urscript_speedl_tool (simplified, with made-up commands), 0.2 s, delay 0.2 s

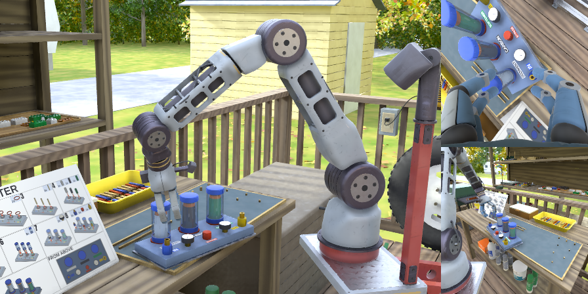R -130 503 1345, 13 91 40, 16 37 -91, 61, tips 19 -39 146, 18 39 146, -18 39 147, -18 -39 146. Base. Camera 670, 0 24 97, 100 -1 0

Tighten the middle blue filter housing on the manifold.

speedl(in_tool([0.008, -0.062, -0.039, -0.22, 0.00, 1.34]), a=5)
rq_move(130)
set_thumb([0.000, 0.000, 0.000])
set_index([0.000, 0.000, 0.000])
set_middle([0.000, 0.000, 0.000])
set_ring([0.000, 0.000, 0.000])
set_base([0.000, 0.000, 0.00])
